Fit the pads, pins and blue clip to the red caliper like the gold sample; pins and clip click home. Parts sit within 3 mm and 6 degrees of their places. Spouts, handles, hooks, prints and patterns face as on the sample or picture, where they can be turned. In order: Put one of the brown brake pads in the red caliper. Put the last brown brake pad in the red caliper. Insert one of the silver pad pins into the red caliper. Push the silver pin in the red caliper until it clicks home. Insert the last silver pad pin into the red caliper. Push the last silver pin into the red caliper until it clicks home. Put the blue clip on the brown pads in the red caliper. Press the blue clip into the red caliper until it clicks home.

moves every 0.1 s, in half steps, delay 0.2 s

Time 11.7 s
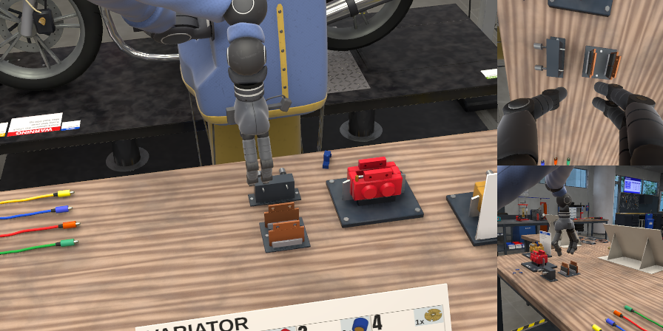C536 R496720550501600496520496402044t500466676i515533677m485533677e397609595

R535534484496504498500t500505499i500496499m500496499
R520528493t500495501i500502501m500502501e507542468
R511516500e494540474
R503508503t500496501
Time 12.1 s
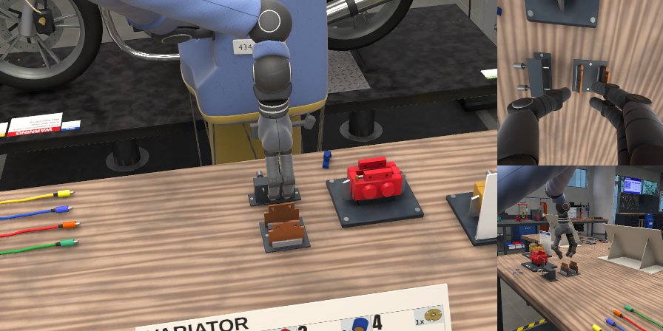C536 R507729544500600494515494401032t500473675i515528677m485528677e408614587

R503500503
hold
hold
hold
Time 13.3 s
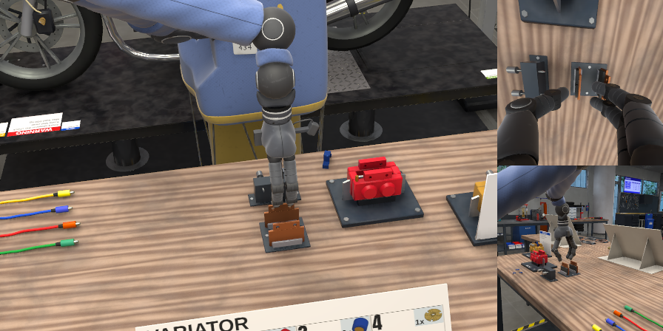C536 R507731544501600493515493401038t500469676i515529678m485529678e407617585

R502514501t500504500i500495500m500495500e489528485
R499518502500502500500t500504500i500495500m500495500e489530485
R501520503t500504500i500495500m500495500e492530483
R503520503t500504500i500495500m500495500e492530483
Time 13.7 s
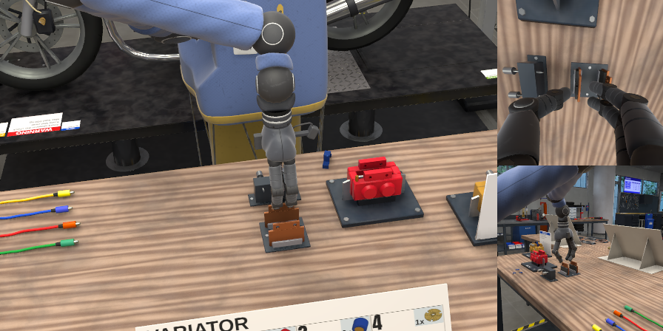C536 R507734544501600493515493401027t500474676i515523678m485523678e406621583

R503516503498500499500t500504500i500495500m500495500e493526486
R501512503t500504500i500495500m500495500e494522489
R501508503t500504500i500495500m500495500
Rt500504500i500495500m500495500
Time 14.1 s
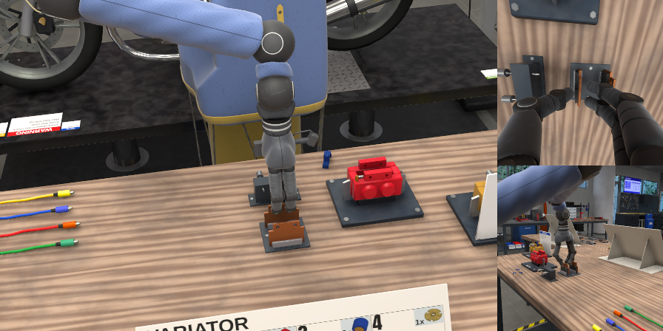C536 R507738544501600493514493401017t500478676i515518678m485518678e406625581

Rt500504500i500495500m500495500
Rt500504500i500495500m500495500
Rt500504501i500495500m500495500
Rt500504501i500495500m500495500
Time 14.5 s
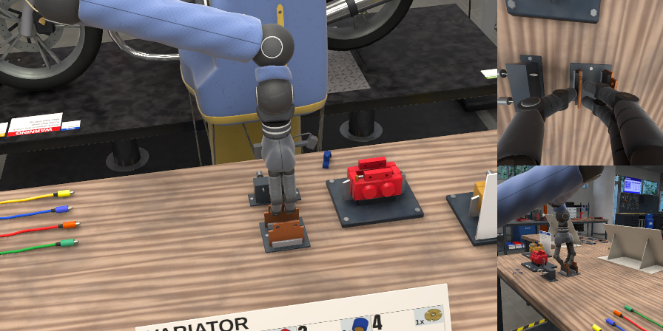C536 R507739544501600493514492401007t500483676i515513678m485513678e405627580

Rt500502499i500498499m500498499
Rt500512494i500491495m500490495
Rt500521488i500484491m500483491
R501494503t500525486i500481490m500481490
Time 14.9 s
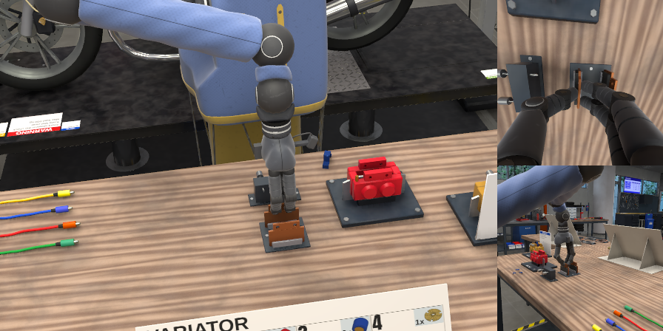C536 R507739544501600493514492401001t500486677i515509679m485509679e405627580

R501486503
R503474503i500481491m500481490
R503458503m500481491
R503438503e502458525
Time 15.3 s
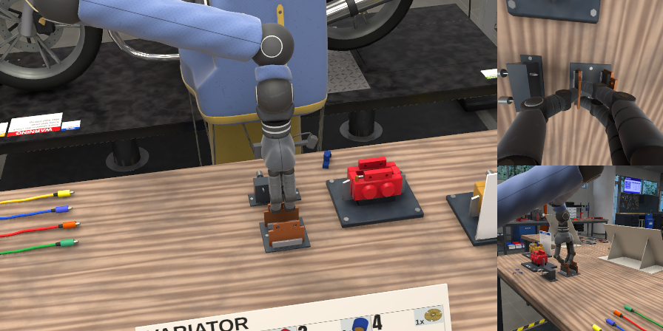C536 R507738544501600493514492401000t500488675i515508677m485508677e405626581

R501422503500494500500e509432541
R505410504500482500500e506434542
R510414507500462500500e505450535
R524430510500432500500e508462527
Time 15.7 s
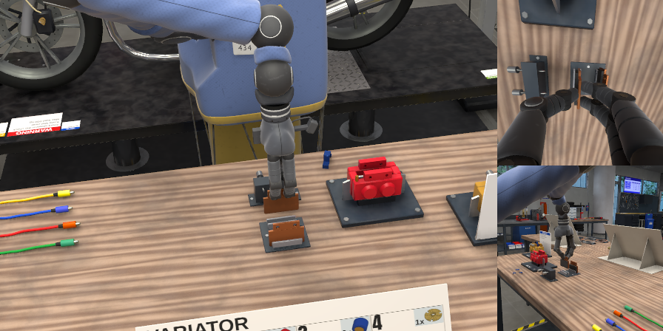C536 R507727544502600493516492402000t500487675i515508677m485508677e405617586

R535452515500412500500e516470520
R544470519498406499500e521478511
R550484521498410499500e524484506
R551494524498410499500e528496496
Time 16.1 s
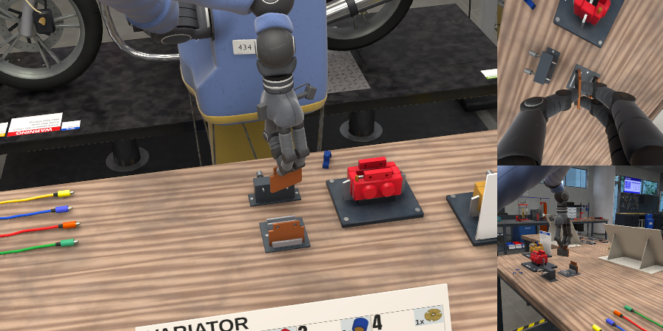C536 R511713546505600494557492418000t500488675i515508677m485508677e408607592

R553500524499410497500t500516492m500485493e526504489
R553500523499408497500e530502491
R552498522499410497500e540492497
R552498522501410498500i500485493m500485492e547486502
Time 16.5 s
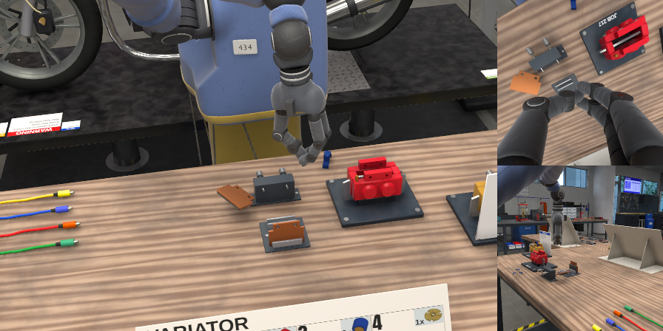C536 R522711550509600497595491470000t500495672i515503675m485503676e413605593

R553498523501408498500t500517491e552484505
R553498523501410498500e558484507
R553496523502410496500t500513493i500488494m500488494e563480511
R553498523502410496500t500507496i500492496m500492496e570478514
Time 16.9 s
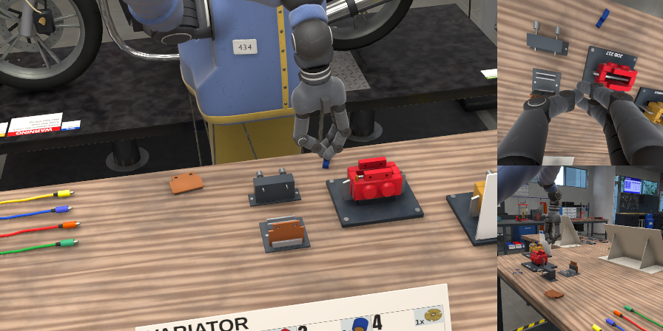C536 R533711554509599504593490536000t500495673i515503676m485503676e424601594

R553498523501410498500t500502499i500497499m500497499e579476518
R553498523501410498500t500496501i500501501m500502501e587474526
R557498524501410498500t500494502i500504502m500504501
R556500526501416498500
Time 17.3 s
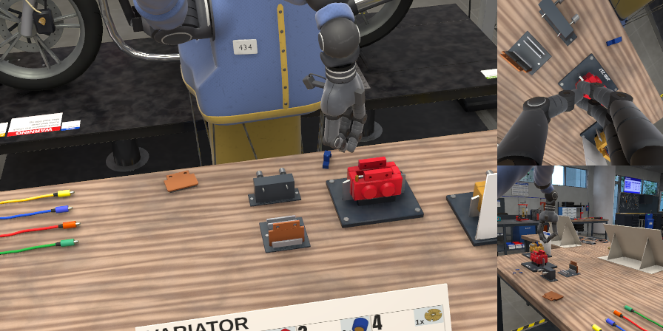C536 R545711559505599511543488589000t500493673i515504676m485503677e444594599

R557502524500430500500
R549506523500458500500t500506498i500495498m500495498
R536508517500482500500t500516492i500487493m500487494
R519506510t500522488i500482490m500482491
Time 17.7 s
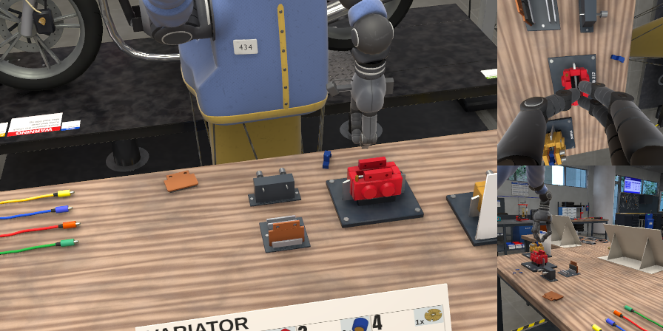C536 R555711563499599513494487599000t500488675i515507678m485507677e458591605

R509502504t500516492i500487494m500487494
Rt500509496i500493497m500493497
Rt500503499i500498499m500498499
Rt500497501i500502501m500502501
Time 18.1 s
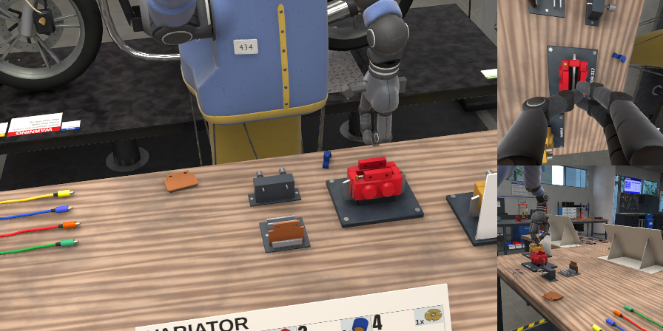C536 R560713565498599513485487598000t500494673i515503675m485502676e463591605

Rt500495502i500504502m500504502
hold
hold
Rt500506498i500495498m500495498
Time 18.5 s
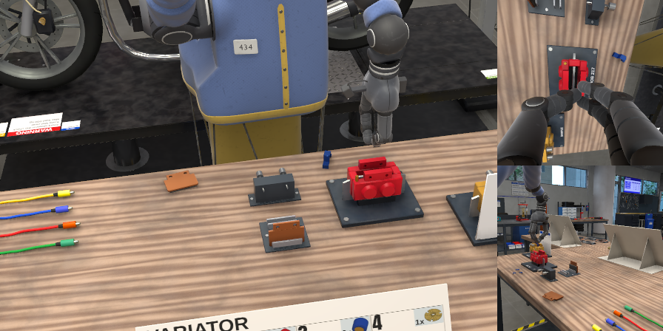C536 R561713565498599513486487598000t500490674i515505677m485505677e463591605

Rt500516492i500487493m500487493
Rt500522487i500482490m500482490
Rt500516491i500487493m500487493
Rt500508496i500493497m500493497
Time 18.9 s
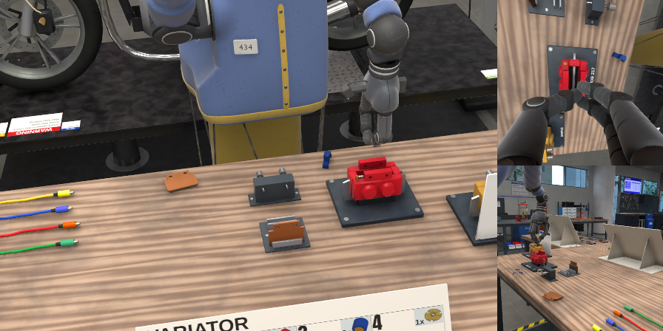C536 R561713565498599513486487598000t500493673i515503676m485503676e463591605

Rt500504498i500497499m500497499
Rt500487506i500515506m500515506
Rt500456512i500549511m500549511
Rt500426507i500576506m500576506
Rt500429498i500574496m500565498
Rt500459494i500547491m500543493
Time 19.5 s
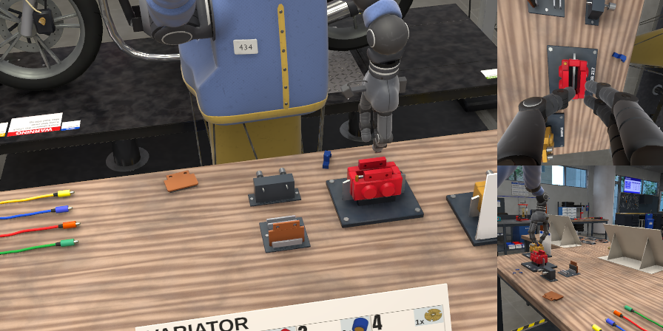C536 R560713565498599513486487598068t500454685i515545687m485545687e463591605

Rt500480493i500520493m500522493
Rt500491497i500507497m500512496
Rt500493497i500502499
R500498504t500505499i500494500m500496499
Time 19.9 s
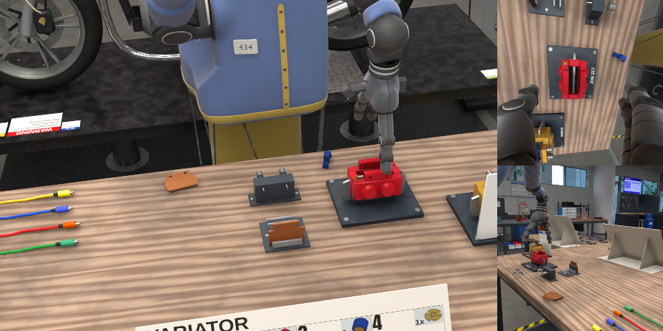C536 R560713565498599513486487598152t500411678i515590679m485587680e463591605

R498498504t500513500i500488500m500488499
R491500505t500512500
R475504509t500510500i500491499m500491499
R456508512500502500500t500507499i500490499m500489499e460496496
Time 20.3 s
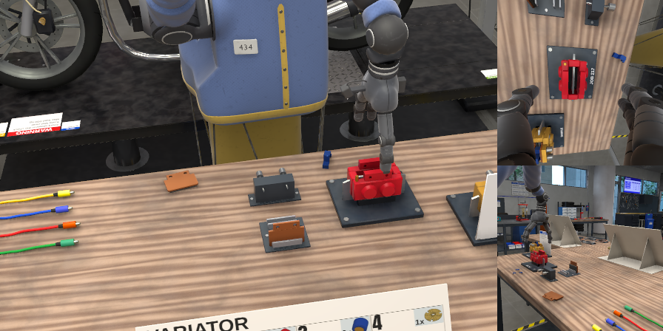C536 R560713565498599513486487598142t500417677i515582679m485581679e463591605

R435512516500506500500t500506500i500490500m500488500
R418516520500514500500t500506500i500489500m500488500
R404518522498526499500t500507500i500489500m500488500
R397520524496536500500t500507500i500489500m500488500e389508490
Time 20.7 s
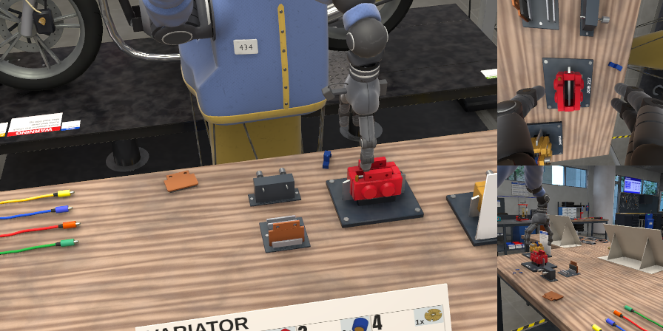C536 R547716568499599513491487599118t500427677i515569678m485566678e449590604

R397520524497540501500t500508500i500489500m500489500e391508495
R400518525497542503500t500508500i500496500m500495500
R401520523497544503500t500509500i500496500m500496500
R401522523497544503500t500509500i500496500e396520506
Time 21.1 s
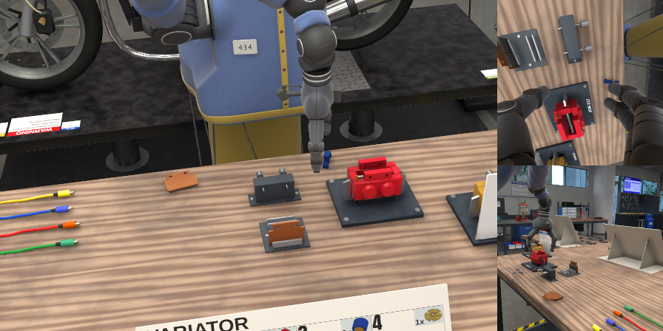C536 R524721573503600510519490598097t500436677i515556678m485554678e424592603

R399522523497544503500t500499500i500498500e399518514
R398520524497544503500t500506500i500492500m500491500e400518516
R398518524497544503500t500503500i500498500m500499500e403520518
R398520524498544504500m500501500e406520523
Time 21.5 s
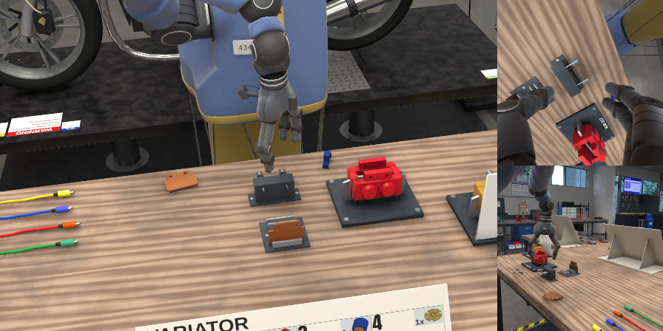C536 R505725576504600506546493588089t500441677i515554678m485552678e407595605

R398520524498544506500t500502500e408524526
R399520523498544506500e410526529
R401520523498542506500e412526533
R399520523498542506500e414528535
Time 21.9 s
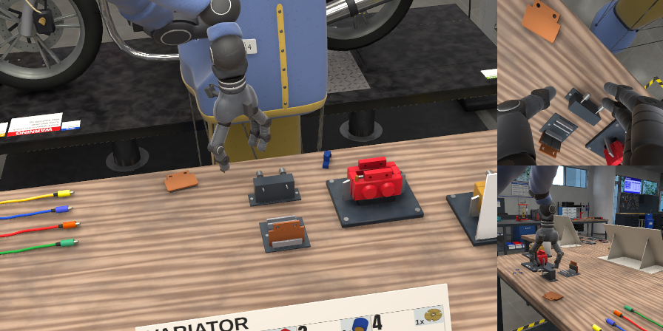C536 R480731581504600502575496566083t500446677i515551678m485551678e381601612

R399520523498542506500e415532538
R406524523498538506500e412548528
R413534520500528504500e404586505
R430538516500518504500e411602490
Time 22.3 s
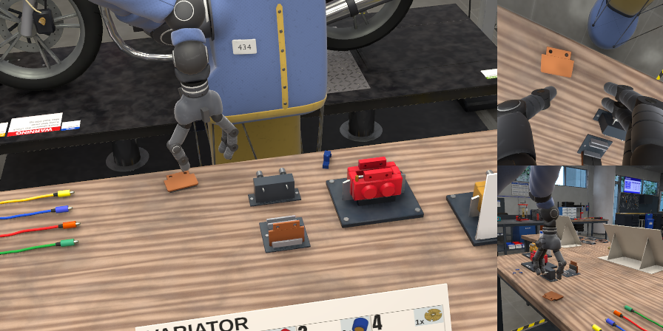C536 R461735585502600500590498543083t500446677i515552678m485552678e367605618

R452538510e439576490
R475530507499502502500e472540495
R493516506
R500506504
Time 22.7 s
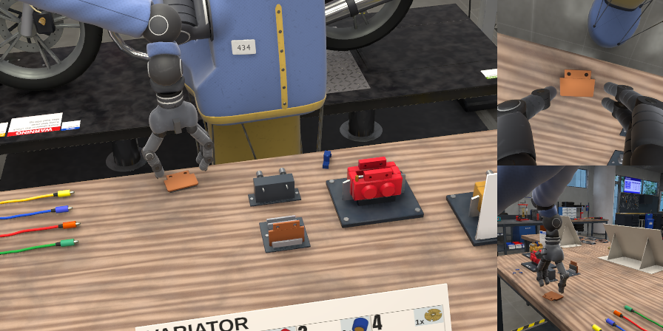C536 R447744588501600500595499532083t500446677i515552678m485552678e349623618

hold
hold
hold
hold
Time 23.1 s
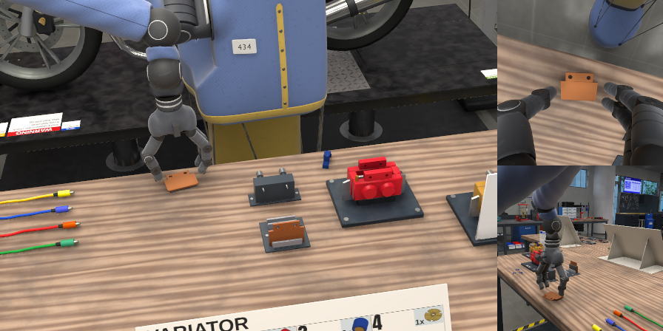C536 R447745588501600500595499533083t500446677i515552678m485552678e348624618

hold
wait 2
R500500504
R499502508
R498508510499500502500
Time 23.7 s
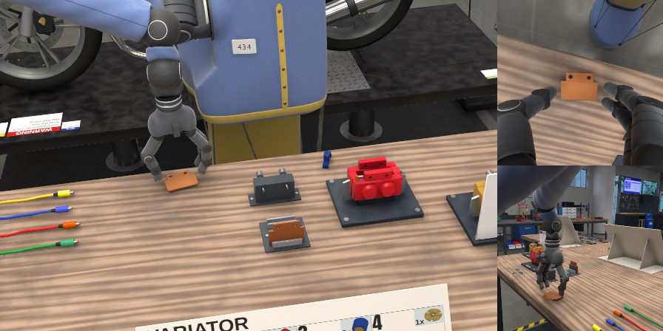C536 R447745588501600500595500533083t500446677i515552678m485552678e348624618

R497510512
R497514512
R499514508500498500500
R501514507
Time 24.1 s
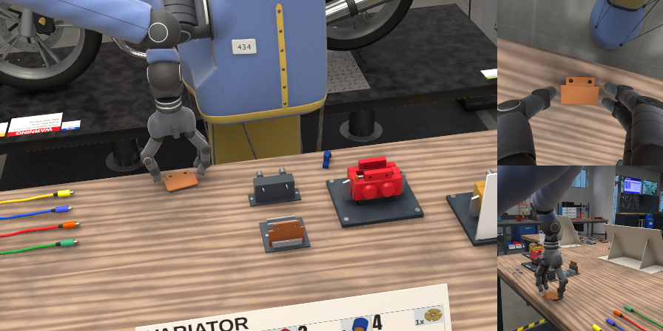C536 R446747590500600500595500533083t500446677i515552678m485552678e348624617

R503512503
R501508503
R502504501
hold
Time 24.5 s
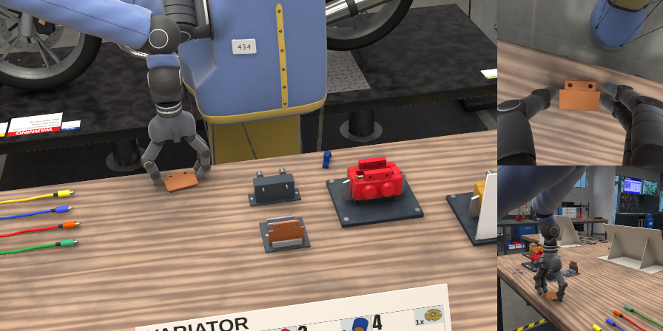C536 R446751591500600500594500533083t500446677i515552678m485552678e348626616

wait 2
Rt500505500i500495500m500495500
R501500503
Rt500505500
Rt500505496i500495497m500495495
